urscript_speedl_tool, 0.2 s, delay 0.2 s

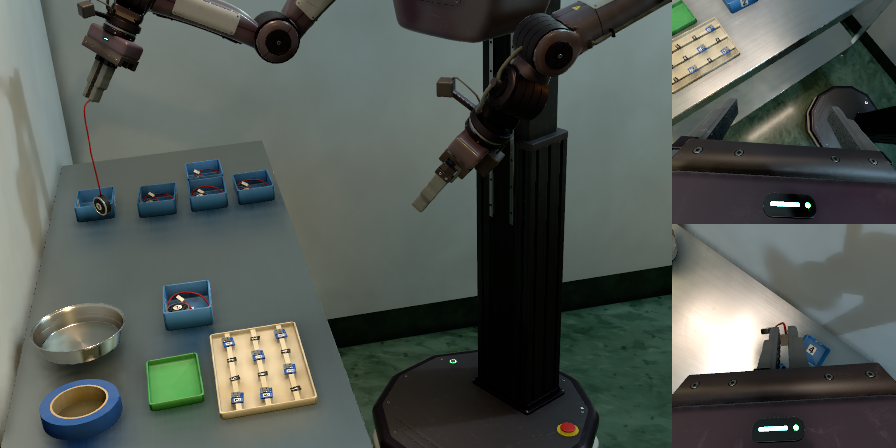R -495 487 1712, -49 84 -22, -72 -25 65, 9. L 118 566 1338, -54 79 30, 48 -1 88, 110. Base. Camera 792, -3 42 91, 100 7 0

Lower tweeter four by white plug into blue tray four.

speedl(in_tool([-0.119, 0.172, 0.005, 0.11, 0.08, -0.65]), a=5) # right
rq_move(255) # right
speedl(in_tool([0.001, 0.001, 0.000, 0.00, 0.00, 0.00]), a=5) # left
rq_move(0) # left
set_base([0.000, 0.000, 0.00])
